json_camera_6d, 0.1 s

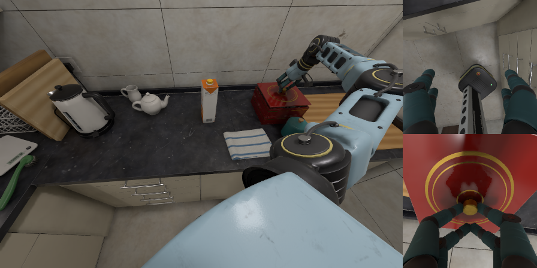R 421 -247 697, -10 32 94, -95 25 -19, 18, tips 19 -16 131, 19 18 131, -19 7 127, -19 -5 127. L -464 345 186, 0 62 78, 14 -78 61, 112, tips 19 66 131, 19 -66 131, -19 -66 131, -19 66 131. Base. Head -40 52. Camera 1300, 0 -62 -78
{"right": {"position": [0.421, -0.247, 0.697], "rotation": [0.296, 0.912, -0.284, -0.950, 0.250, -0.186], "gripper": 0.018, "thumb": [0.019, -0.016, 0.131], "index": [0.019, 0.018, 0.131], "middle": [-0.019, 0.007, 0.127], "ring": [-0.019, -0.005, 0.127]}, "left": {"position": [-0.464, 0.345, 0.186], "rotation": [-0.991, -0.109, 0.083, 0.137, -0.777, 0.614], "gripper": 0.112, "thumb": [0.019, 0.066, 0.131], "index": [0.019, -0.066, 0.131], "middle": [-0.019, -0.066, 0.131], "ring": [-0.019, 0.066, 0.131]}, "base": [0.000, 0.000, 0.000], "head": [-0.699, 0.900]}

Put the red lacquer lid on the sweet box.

{"right": {"position": [0.419, -0.243, 0.699], "rotation": [0.294, 0.912, -0.286, -0.951, 0.250, -0.183], "gripper": 0.002, "thumb": [0.019, -0.002, 0.125], "index": [0.017, -0.006, 0.120], "middle": [-0.019, -0.003, 0.122], "ring": [-0.019, 0.004, 0.122]}, "left": {"position": [-0.464, 0.345, 0.186], "rotation": [-0.991, -0.108, 0.084, 0.137, -0.778, 0.613], "gripper": 0.112, "thumb": [0.019, 0.066, 0.131], "index": [0.019, -0.066, 0.131], "middle": [-0.019, -0.066, 0.131], "ring": [-0.019, 0.066, 0.131]}, "base": [0.000, 0.000, 0.000], "head": [-0.698, 0.900]}
